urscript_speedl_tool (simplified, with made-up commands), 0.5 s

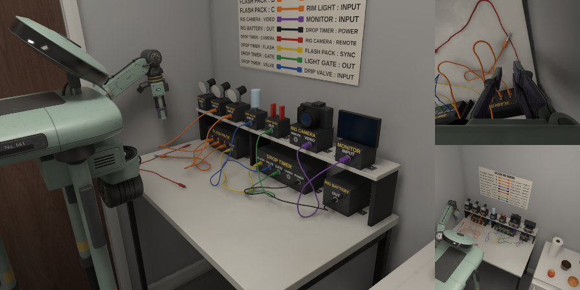R -264 433 1460, 8 100 1, -25 1 97, 22. Base. Camera 630, -2 37 93, 100 6 0

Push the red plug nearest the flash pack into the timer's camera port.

speedl(in_tool([-0.134, 0.102, 0.177, -0.04, -0.01, -0.71]), a=5)
rq_move(209)
set_base([0.000, 0.000, 0.000])
